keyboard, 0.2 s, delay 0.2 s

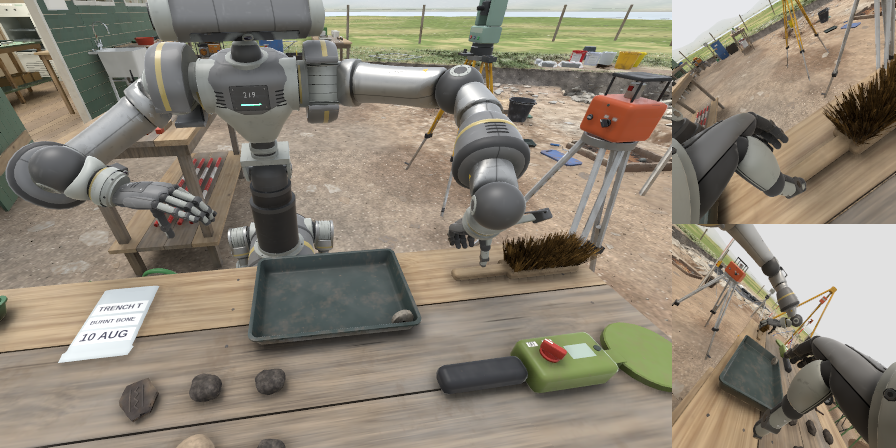R -266 315 439, 47 88 -2, 88 -47 -3, 81, tips 13 -10 103, 18 89 104, 3 90 105, -11 90 102, -24 88 86. L 294 417 478, 25 97 -3, 7 -5 -100, 50, tips 13 -8 104, 18 -71 106, 3 -71 105, -11 -72 102, -23 -74 91. Camera 1348, 0 58 81, 100 0 0

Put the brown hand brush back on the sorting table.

L> a11 r32 s1 k6 q3 z30 thumb 0 6 0 index 0 -6 0 middle 0 -7 0 ring 0 -5 0 little -1 -6 -3
